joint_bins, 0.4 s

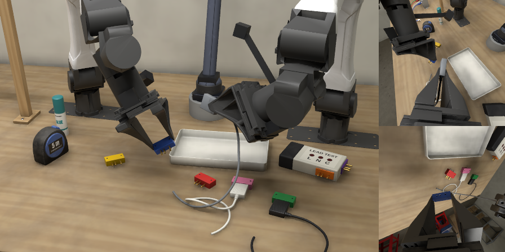R joints 38 9 106 38 72 24, 316 -16 93, 16 50 -85, -35 83 43, 39. L joints 12 7 109 64 38 65, 298 86 168, -17 -77 -61, -83 44 -33, 10. Camera 1087 266 554, -85 -25 -47, -27 96 -2

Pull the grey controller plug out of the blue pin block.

148 131 137 104 191 132 115 128 128 128 128 128 128 18
